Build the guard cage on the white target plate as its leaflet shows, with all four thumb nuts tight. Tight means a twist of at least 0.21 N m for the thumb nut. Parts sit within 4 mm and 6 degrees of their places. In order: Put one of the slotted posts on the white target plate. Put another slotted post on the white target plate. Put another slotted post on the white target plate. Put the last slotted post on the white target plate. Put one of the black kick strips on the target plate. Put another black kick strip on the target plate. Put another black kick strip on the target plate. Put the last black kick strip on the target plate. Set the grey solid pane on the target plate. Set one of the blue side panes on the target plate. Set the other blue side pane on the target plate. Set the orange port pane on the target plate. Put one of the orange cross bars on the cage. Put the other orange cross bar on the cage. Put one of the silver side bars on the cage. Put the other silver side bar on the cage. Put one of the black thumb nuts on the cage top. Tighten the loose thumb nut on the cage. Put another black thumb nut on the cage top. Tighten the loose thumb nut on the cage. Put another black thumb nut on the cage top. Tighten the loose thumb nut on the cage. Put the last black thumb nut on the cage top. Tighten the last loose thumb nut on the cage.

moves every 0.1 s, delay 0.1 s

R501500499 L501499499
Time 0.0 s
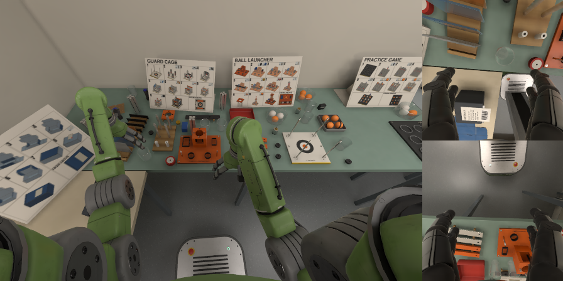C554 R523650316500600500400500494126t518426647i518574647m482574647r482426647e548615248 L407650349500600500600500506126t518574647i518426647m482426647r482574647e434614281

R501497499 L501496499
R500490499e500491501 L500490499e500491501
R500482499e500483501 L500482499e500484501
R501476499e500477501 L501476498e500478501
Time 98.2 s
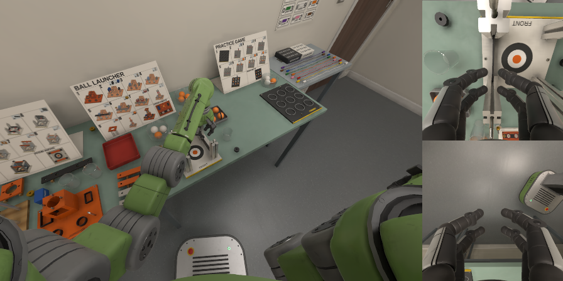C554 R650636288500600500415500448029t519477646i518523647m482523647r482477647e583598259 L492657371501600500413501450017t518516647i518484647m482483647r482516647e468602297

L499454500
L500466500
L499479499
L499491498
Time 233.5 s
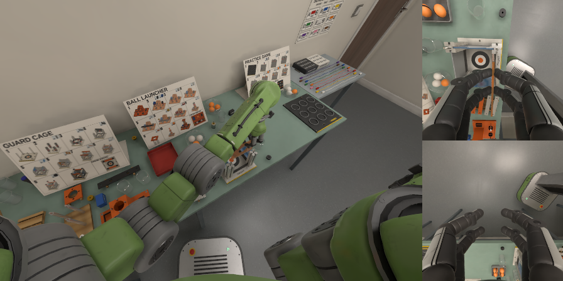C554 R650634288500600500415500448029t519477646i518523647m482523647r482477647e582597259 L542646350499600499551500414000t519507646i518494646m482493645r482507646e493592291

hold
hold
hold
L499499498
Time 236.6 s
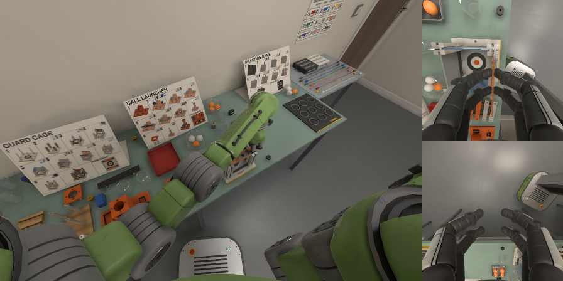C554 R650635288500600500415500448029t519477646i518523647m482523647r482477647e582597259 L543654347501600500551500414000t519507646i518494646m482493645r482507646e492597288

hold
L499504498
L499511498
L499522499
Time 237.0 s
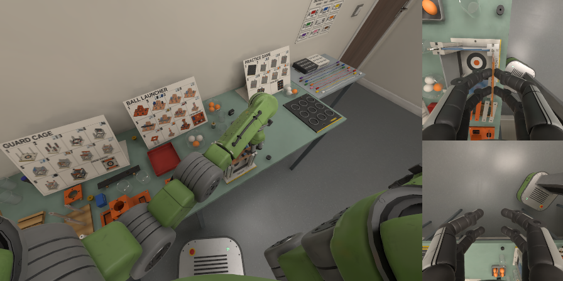C554 R650635288500600500415500448029t519477646i518523647m482523647r482477647e582597259 L543656347501600500551499414000t519507646i518494646m482493645r482507646e492597288

L499532499
L498536499
L498535499
L499526498
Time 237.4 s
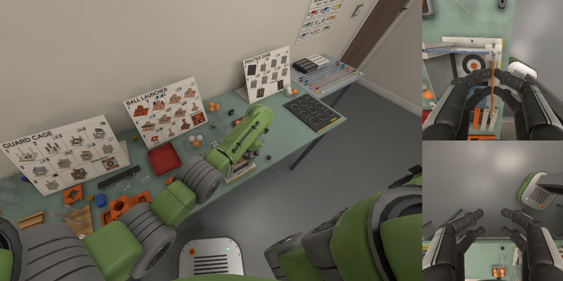C554 R650635288500600500415500448029t519477646i518523647m482523647r482477647e582597259 L543670347501600499551499414000t519507646i518494646m482493645r482507646e492602288

L499515498
L499506498
L499501499501500500500t500477485i500532479
hold
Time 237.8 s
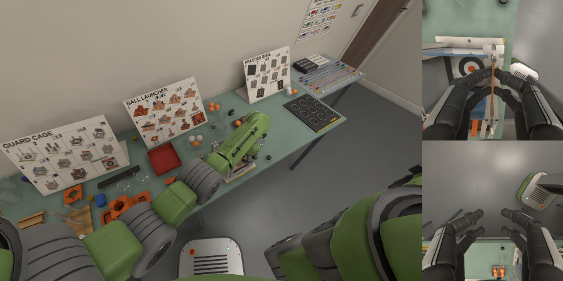C554 R650635288500600500415500448029t519477646i518523647m482523647r482477647e582597259 L543676347501600500551500414000t519507646i518494646m482493645r482507646e492605288

L499500499
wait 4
L499499498t500488494i500518491m500516492r500482491
Lt499500500i500501500m500501500r500499500
Lt500501500i500499500m500499500r500501500
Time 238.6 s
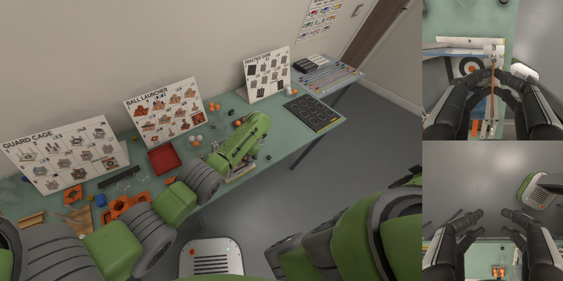C554 R650635288500600500415500448029t519477646i518523647m482523647r482477647e582597259 L543676347501600500551500414000t519507645i518493646m482493645r482507646e492605288

Lt500501500i500499500m500499500r500501500
Lt500501499i500499499m500499499r500501499
L498498499t500502499i500498499m500498499r500502499
L498490499t500510500i500489500m500490500r500510500
L499481499t500514501i500485501m500486501r500514501
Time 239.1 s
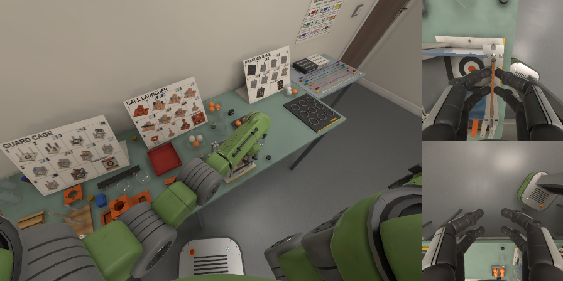C554 R650635288500600500415500448029t519477646i518523647m482523647r482477647e582597259 L543676347500600500551500414003t518510646i518491646m482491646r482510646e492605288

L496473498t500511501i500488501e498494499
L490470497e494497497
L474474494500501500500r500502500
L457481492499503500500
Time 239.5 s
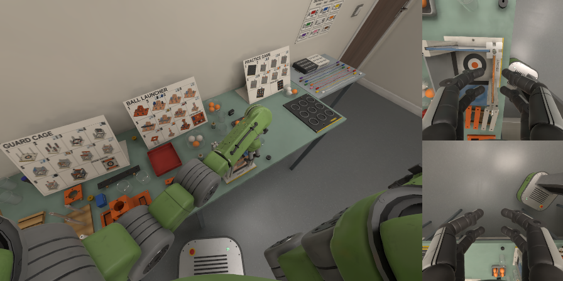C554 R650635288500600500415500448029t519477646i518523647m482523647r482477647e582597259 L541666347501600501551500414030t518523646i518477647m482477646r482523647e490604287

L442490489499504501500
L433497488499505501500
L430503488499505501500
L431507488499505501500e465517478
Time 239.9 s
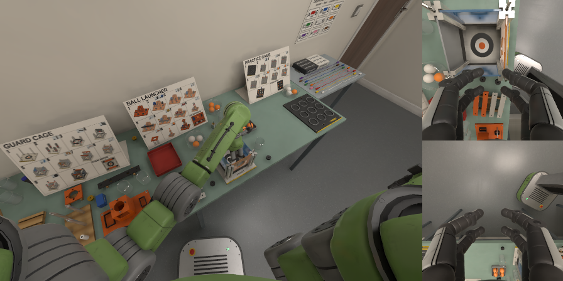C554 R650635288500600500415500448029t519477646i518523647m482523647r482477647e582597259 L518661343501600501546500411031t518524646i518477647m482477647r482523647e476610278

L432513488499504501500e468519477
L433518488499504501500e471518477
Re501500501 L433520488499505501500e474518478
L434522488499505501500e478517479
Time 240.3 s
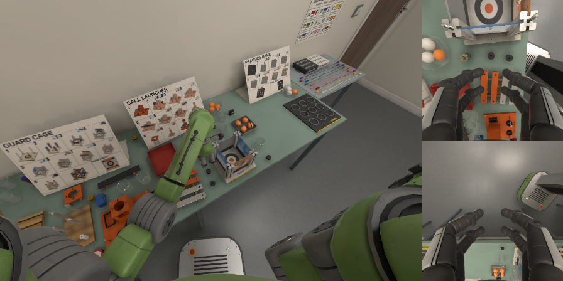C554 R650635288500600500415500448029t519477646i518523647m482523647r482477647e583597259 L493664339502600501541500409031t518524646i518477647m482477647r482523647e461618268

Re500500500 L440529488499504501500e482519481
L450535490500503501500
L468532494500502502500
L485524496
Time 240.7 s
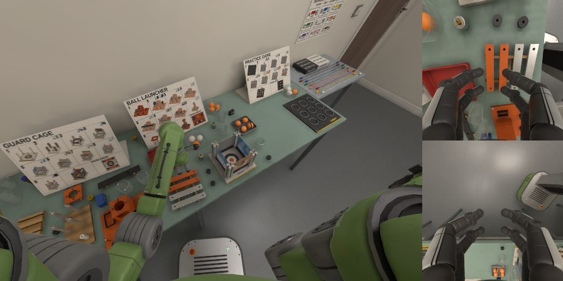C554 R650635288500600500415500448029t519477646i518523647m482523647r482477647e583597259 L465677335501600500534500406031t518524646i518477647m482477647r482523647e453626259

L495513498
hold
hold
hold
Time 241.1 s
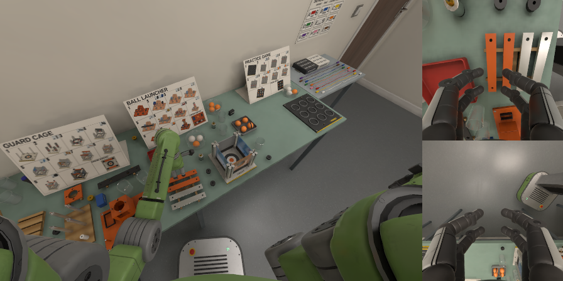C554 R650635288500600500415500448029t519477646i518523647m482523647r482477647e583597259 L461684334500600500533500406031t518524646i518477647m482477647r482523647e452629257

L498507501500497500500
L498516503500495499500
L499528502
L499536500501499500500
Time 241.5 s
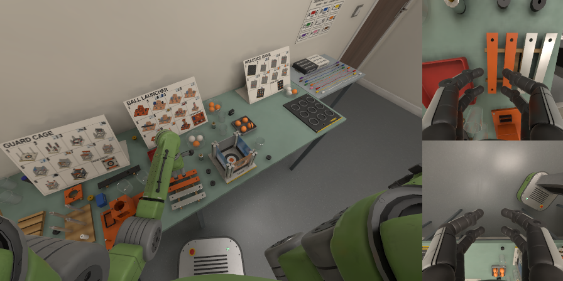C554 R650635288500600500415500448029t519477646i518523647m482523647r482477647e583597259 L461687335500600500537499407031t518524646i518477647m482477647r482523647e452630259

L499531499
L499521499
L499515500
L498511501
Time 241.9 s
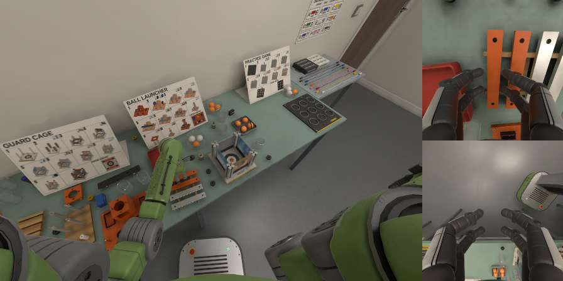C554 R650635288500600500415500448029t519477646i518523647m482523647r482477647e583597259 L461700335500600500538500407031t518524646i518477647m482477647r482523647e452633258

L498506501
hold
hold
hold
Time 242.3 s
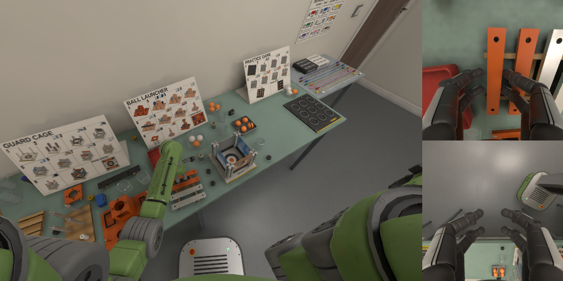C554 R650635288500600500415500448029t519477646i518523647m482523647r482477647e583597259 L460703336500600500537500407031t518524646i518477647m482477647r482523647e452634259

hold
hold
L500500499r500501500
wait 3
L500501499t500496500i500506500m500505500r500496500
Lr500495500
L499501499t500496500m500505500
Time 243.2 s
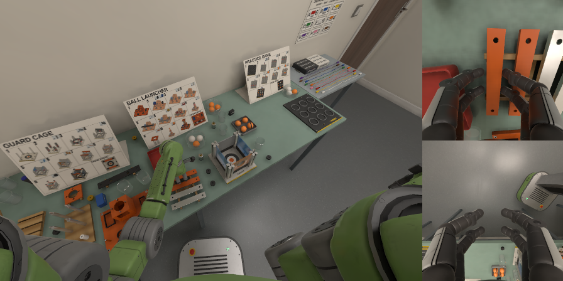C554 R650635288500600500415500448029t519477646i518523647m482523647r482477647e583597259 L461704336500600500537500407029t518523646i518478647m482477647r482523646e452634259

Lt500496500m500505500r500495500
Lt500495499i500509497m500508498r500492498
Lt500486494i500522490m500520491r500479491
Lt500478489i500534482m500532483r500468483
L499498500t500476489i500535481m500534482r500466482
L499491500t500477489
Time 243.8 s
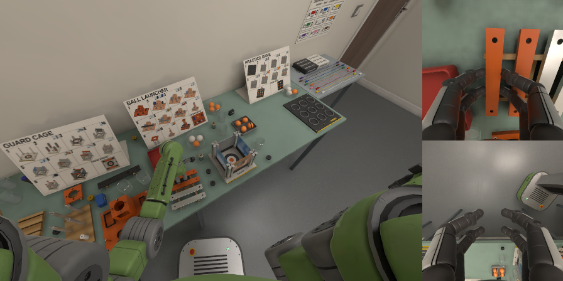C554 R650635288500600500415500448029t519477646i518523647m482523647r482477647e583597259 L461704336500600500538500407021t518519646i518482646m482482646r482519646e452634259

L500482499
L502468499
L506456500
L516453501499499500500
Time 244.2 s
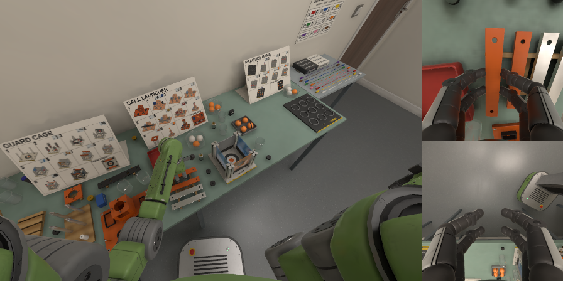C554 R650635288500600500415500448029t519477646i518523647m482523647r482477647e583597259 L461696336500600501538500407020t518518646i518483646m482482646r482518646e452632258

L529455503499498500500
L541457505499497500500e512482516
L549460505499497500500e516483519
Re500501500 L555466506500497500500e520480521
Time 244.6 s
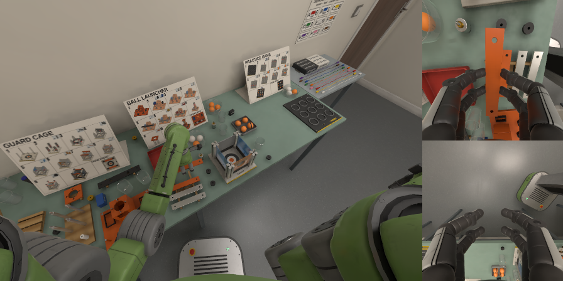C554 R650635288500600500415500448029t519477646i518523647m482523647r482477647e583597259 L473677337500600500540500408020t518518646i518483646m482482646r482518646e456625262

L559473507500497499500
L561477506499497499500
L562480506500497499500
L563485506500497499500
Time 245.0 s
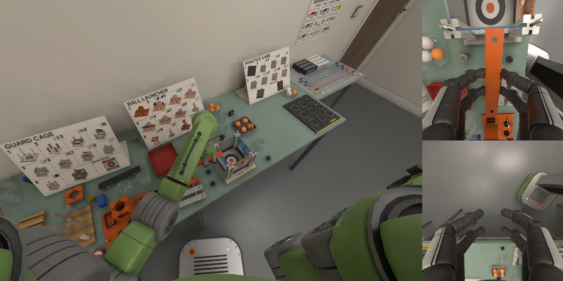C554 R650636288500600500415500448029t519477646i518523647m482523647r482477647e583598259 L495667340500600500544500410020t518518646i518483646m482482646r482518646e466617271

L563493506500496499500e536484523
L562497506501496499500e536486521
L556500506501497499500
L542504504
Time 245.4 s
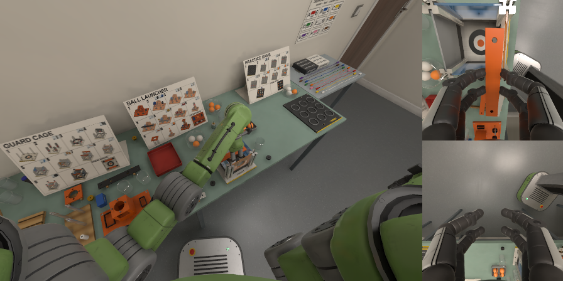C554 R650635288500600500415500448029t519477646i518523647m482523647r482477647e583597259 L525661343499600499549500413020t518518646i518483646m482482646r482518646e481608281

L526508502501499499500
L510506500
L501502499
L498500499
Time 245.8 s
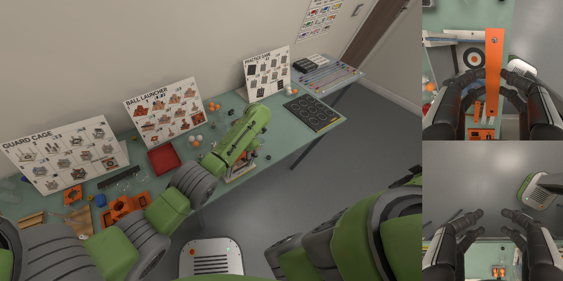C554 R650635288500600500415500448029t519477646i518523647m482523647r482477647e582597259 L538664344499600499551500414020t518518646i518483646m482482646r482518646e489604285

hold
hold
L499500500
L498501500500499499500
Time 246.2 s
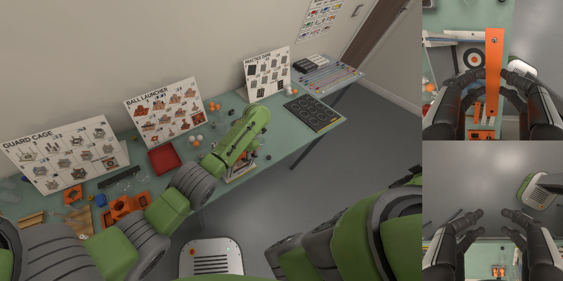C554 R650634288500600500415500448029t519477646i518523647m482523647r482477647e583597259 L539664345500600500551500414020t518518646i518483646m482482646r482518646e489604285

L498503500
L498504499
L499504498
L499504498
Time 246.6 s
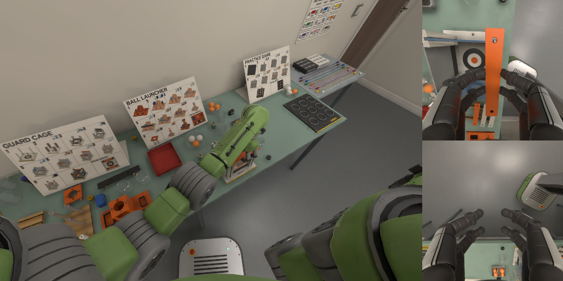C554 R650635288500600500415500448029t519477646i518523647m482523647r482477647e582597259 L538666345501600500552499414020t518518646i518483646m482482646r482518646e488605285

L499504499
L499504499
L499504498
L499503497
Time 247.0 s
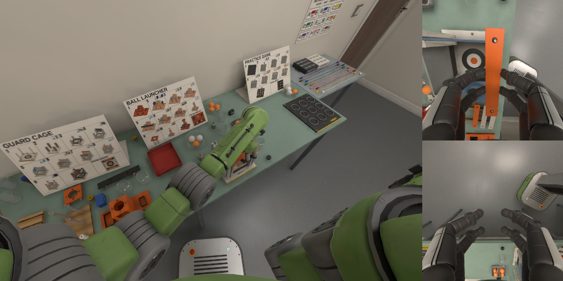C554 R650635288500600500415500448029t519477646i518523647m482523647r482477647e583597259 L538668345501600500551499414020t518518646i518483646m482482646r482518646e488606285

L499502499
L499501501
L499501500
L499501499
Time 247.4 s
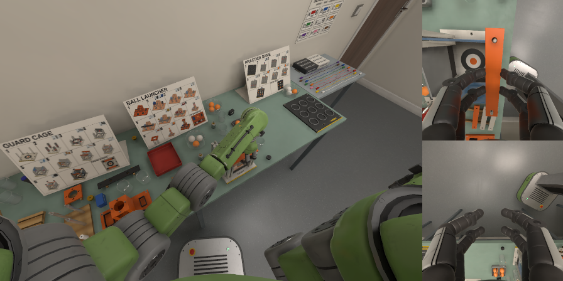C554 R650634288500600500415500448029t519477646i518523647m482523647r482477647e583597259 L538669345501600500551499414020t518518646i518483646m482482646r482518646e489606285

L499501498
hold
hold
hold
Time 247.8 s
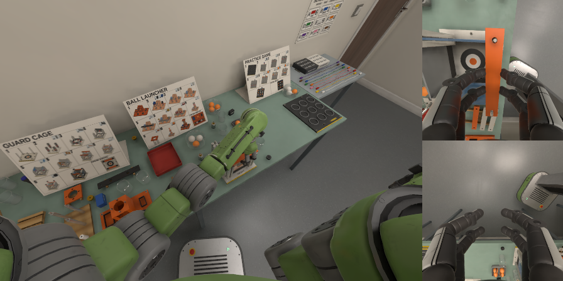C554 R650635288500600500415500448029t519477646i518523647m482523647r482477647e583597259 L538670345501600500551499414020t518518646i518483646m482482646r482518646e488607285

hold
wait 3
L498501499
L498504499
L499506498
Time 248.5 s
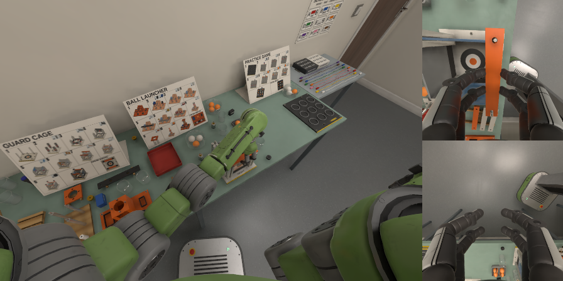C554 R650635288500600500415500448029t519477646i518523647m482523647r482477647e583597259 L538671345501600500552499414020t518518646i518483646m482482646r482518646e488607285

L499505498i500533482r500467482
L499502499
L499500499
hold
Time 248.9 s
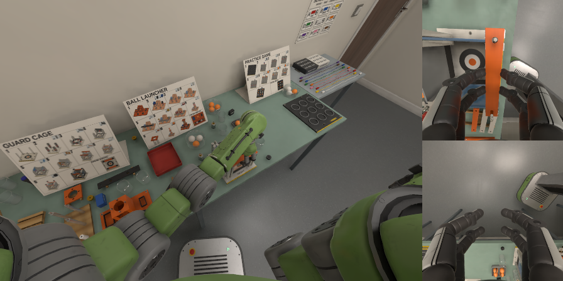C554 R650635288500600500415500448029t519477646i518523647m482523647r482477647e583597259 L538673345501600500551499414020t518518646i518483646m482482646r482518646e488608285

hold
L499499499t500488496i500518493m500518493r500482493
R497499499 Lt500501500i500501500m500501500r500499500
R491501503500497500500 Li500499500m500499500r500501500
R483505510500494500500 Lt500501500i500499500m500499500r500501500
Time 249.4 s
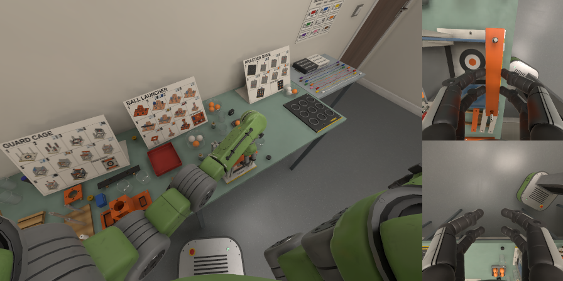C554 R649635288500600500415500447029t519477646i518523647m482523647r482477647e582597259 L538673345501600500551500414022t518520646i518482647m482481646r482519646e488608285

R469510521500490500500 Lt500501500i500499500m500499500r500501500
R457514530500486500500 L499498499t500502500i500499500m500499500r500501500
R450515535500484500500 L499491499
R448514538500484500500 L499483499
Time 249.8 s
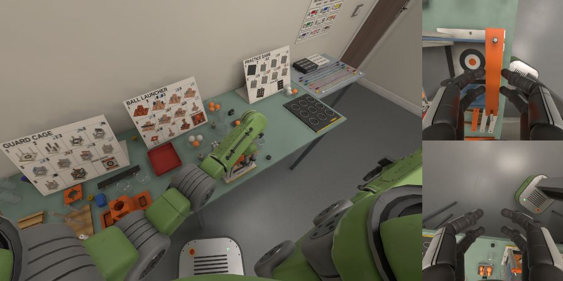C554 R637639297500600500423500436029t519477646i518523647m482523647r482477647e574603260 L538672345501600500551500414026t518521646i518480647m482480647r482521646e488608285

R448513540501485501500 L499478498t500499500
R448513540501486501500 L498478498t500499500i500497500m500498500r500501500
R447512539500487501500e492506504 L493483497t500501500r500502500e498498499
R445511538500488501500 L484488496m500498500
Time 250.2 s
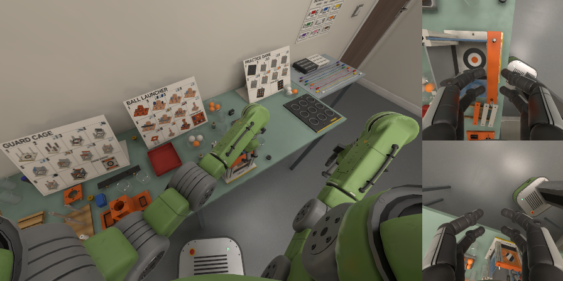C554 R613646316501600500442500419029t519477646i518523647m482523647r482477647e565609262 L538663345501600500551500414027t518522646i518478647m482478647r482522646e489604285

R442509535501489501500e487514509 L467489494e494501497
R440509532501490501500e493510506 L450488492m500499500e471509485
R438508528501490501500 L438489490500500500500e465513481
R436508523501490500500 L434490491e465508481
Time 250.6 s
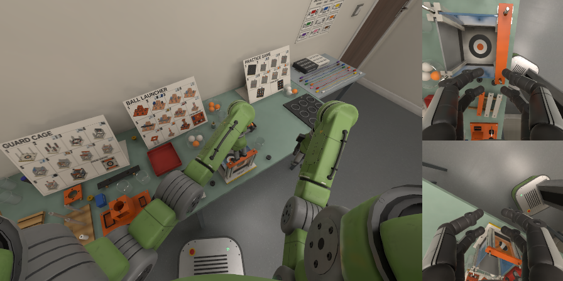C554 R588650331500600499456499410029t519477646i518523647m482523647r482477647e558613264 L522659342501600501551500414030t518523646i518477647m482477647r482523646e480608280

R436508518501491500500 L433491492e468505483
R435508515501491501500e485506504 L433492494e470504484
R434508511501491501500e485502502 L433493496e473503486
R434508506501490501500e485502501 L433492497e475501488
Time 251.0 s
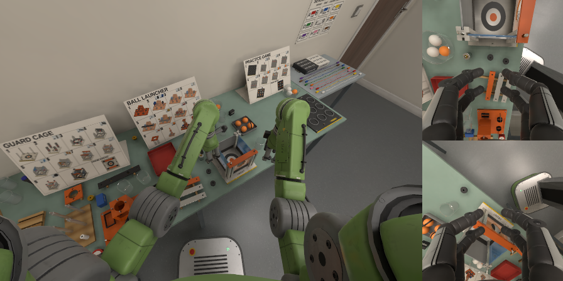C554 R564654339501600499467500405029t519477646i518523647m482523647r482477647e553616267 L498655340501600501551500414031t518523646i518477647m482477647r482523646e466611271

R433509500501490501500 L433493497e477499489
R432509496501490501500 L433493497e479499491
R433509492500490501500e491506501 L432493496e481501495
R434510489500490501500 L432494496
